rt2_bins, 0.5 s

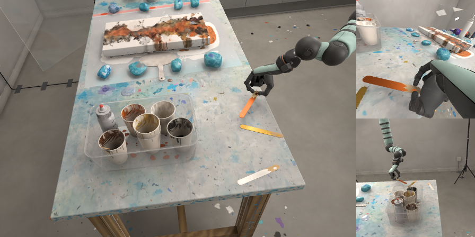R 443 122 921, 26 29 -92, 63 -78 -7, 5, tips 16 31 108, 22 58 110, 5 45 64, -12 43 57, -28 40 52. Base. Camera 807 814 1637, -6 -66 -75, -99 16 -6

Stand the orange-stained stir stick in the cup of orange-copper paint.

0 128 128 128 128 128 128 255 128 128 128 128 128 128 128 128 128 128 128 128 128 128 128 181 55 176
